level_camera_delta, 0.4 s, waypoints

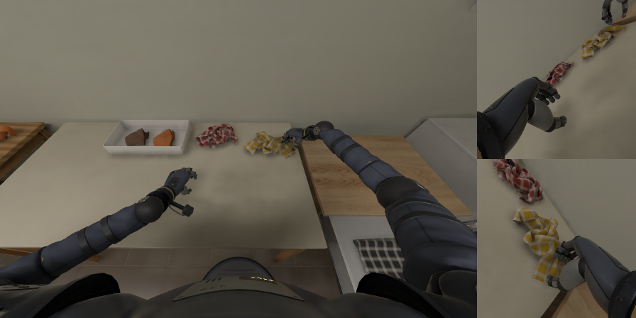R 260 606 560, -3 100 5, -49 -5 87, 40, tips 15 20 124, 21 74 125, 4 74 125, -13 75 121, -27 76 110. L -196 583 326, 9 93 36, -22 38 -90, 39, tips 15 -20 125, 21 -74 126, 4 -74 126, -13 -74 122, -28 -77 110. Base. Head 0 52. Camera 1486, 0 79 62, 100 0 0

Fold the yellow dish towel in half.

R500509500500500500499t500500500r500500500l500499500 L500508500500500500499t500500500i500501500m500501500r500500500l500501500 B500500500
